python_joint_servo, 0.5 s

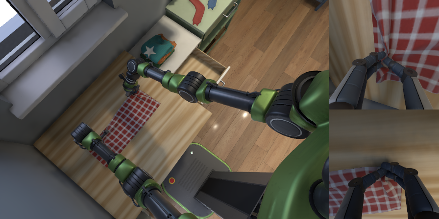R joints -3 45 25 42 -74 78, 683 -125 774, 0 -1 -100, 2 -100 1, 0, tips 0 -2 140, 12 2 143, -12 8 144. L joints 0 31 53 -4 -109 -6, 638 223 782, 26 0 -96, -96 11 -26, 0, tips 0 6 146, 12 -5 148, -12 -5 147. Torso joints 646. Base. Camera 285 133 1918, 15 -24 -96, -79 -61 3
right.servo_j([-0.045, 0.786, 0.443, 0.725, -1.289, 1.361])
right.gripper.move(0.000)
right.move_thumb(0.000, -0.002, 0.140)
right.move_index(0.012, 0.002, 0.143)
right.move_middle(-0.012, 0.008, 0.144)
left.servo_j([-0.007, 0.546, 0.934, -0.066, -1.906, -0.098])
left.gripper.move(0.000)
left.move_thumb(0.000, 0.006, 0.146)
left.move_index(0.012, -0.005, 0.148)
left.move_middle(-0.012, -0.005, 0.147)
torso.move(0.646)
base.move(0.000, 0.000, 0.000)

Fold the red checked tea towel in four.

right.servo_j([-0.043, 0.701, 0.637, 0.710, -1.371, 1.433])
right.move_thumb(0.000, 0.011, 0.133)
right.move_index(0.012, -0.007, 0.138)
right.move_middle(-0.012, -0.008, 0.138)
left.servo_j([-0.010, 0.489, 1.062, -0.071, -1.930, -0.096])
left.move_thumb(0.000, -0.022, 0.128)
left.move_index(0.012, 0.019, 0.135)
left.move_middle(-0.012, 0.018, 0.135)
